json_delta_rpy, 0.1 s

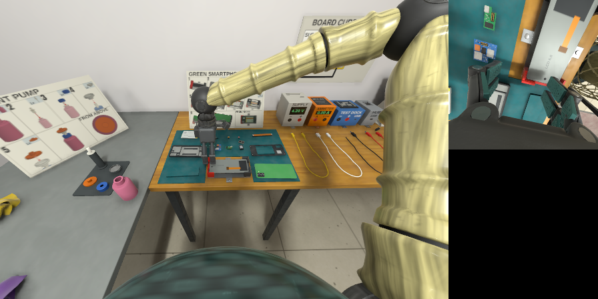R 587 32 876, -2 -1 -100, -100 5 2, 87. Head -3 43. Camera 133 -5 1319, 73 -4 -68, -5 -100 0

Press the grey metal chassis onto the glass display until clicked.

{"arm": {"position": {"x": 10.8, "y": 19.0, "z": 0.2}, "rotation": {"roll": 0.1, "pitch": -0.1, "yaw": -0.2}}}
